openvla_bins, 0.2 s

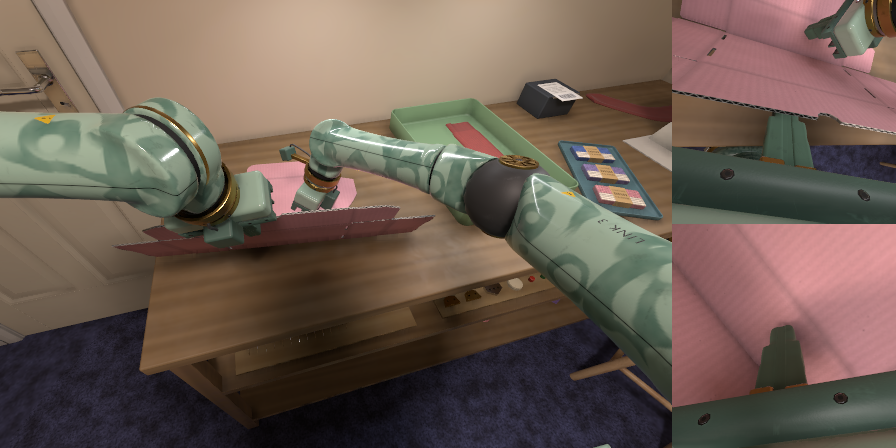R -73 -3 673, -33 65 68, 33 -60 73, 0. L -122 5 441, 9 27 96, 98 -19 -4, 0. Base. Head -11 48. Camera 1318, 0 -66 -75

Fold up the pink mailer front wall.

128 128 128 128 128 128 0 127 124 129 128 128 128 0 128 128 128 128 128
